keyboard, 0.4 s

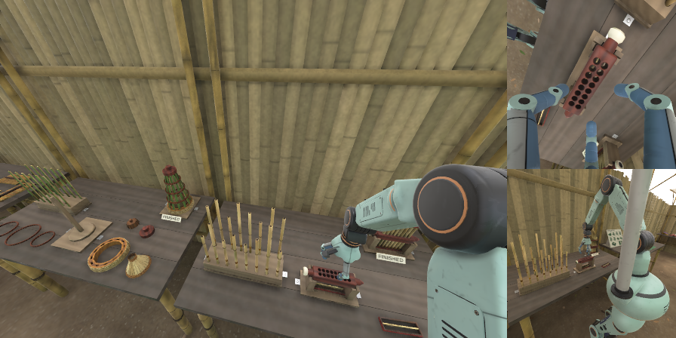R 325 673 340, -2 100 -2, 19 3 98, 76, tips 0 -46 146, 40 23 146, -40 23 146. Base. Head 11 34. Camera 854, 0 56 83, 100 0 0

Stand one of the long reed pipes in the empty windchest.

B -2 37 0.0
